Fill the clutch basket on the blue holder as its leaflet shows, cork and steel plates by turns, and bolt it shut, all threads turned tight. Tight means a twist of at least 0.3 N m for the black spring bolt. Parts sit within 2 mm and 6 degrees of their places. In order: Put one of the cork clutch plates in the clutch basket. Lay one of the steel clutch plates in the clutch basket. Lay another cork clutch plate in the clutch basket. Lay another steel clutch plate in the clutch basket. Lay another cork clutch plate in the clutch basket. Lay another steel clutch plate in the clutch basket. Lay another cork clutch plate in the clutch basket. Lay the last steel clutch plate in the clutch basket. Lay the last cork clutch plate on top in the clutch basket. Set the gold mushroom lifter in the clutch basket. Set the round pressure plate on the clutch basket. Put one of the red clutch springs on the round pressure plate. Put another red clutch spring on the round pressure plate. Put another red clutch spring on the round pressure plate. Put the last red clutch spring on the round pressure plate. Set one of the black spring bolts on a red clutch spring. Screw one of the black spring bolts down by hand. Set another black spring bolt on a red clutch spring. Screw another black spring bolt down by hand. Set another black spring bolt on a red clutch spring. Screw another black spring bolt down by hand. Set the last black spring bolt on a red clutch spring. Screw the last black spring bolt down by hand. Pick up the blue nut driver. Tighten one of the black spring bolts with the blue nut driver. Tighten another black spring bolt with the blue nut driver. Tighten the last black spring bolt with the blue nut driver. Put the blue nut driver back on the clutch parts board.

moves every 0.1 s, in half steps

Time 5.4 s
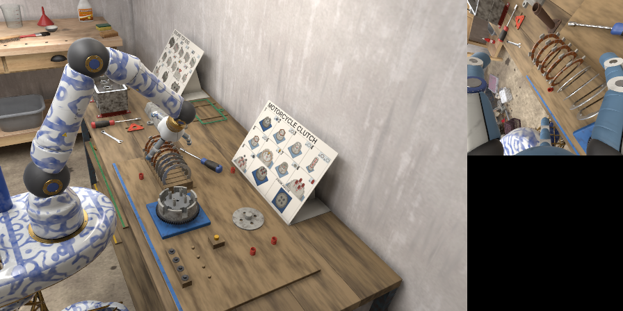C534 R449684544464573559542569441142t500406639i581547640m419547640e417586472

R512516534505528520500
hold
hold
hold
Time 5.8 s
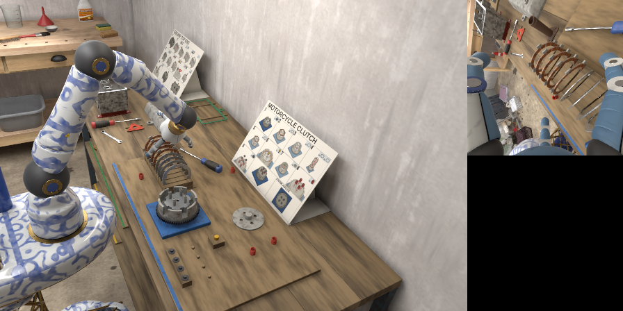C534 R450686547465569563533572439142t500406639i581547640m419547640e421588474

R499518504500500498500
R498538510
R497556514
R494564515500500498500
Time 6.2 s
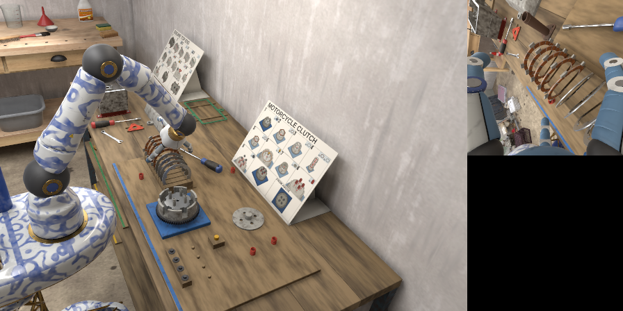C534 R449693549466570563533572439142t500406639i581547640m419547640e424590477

R492556516
R491542518
R491530518
R489522518
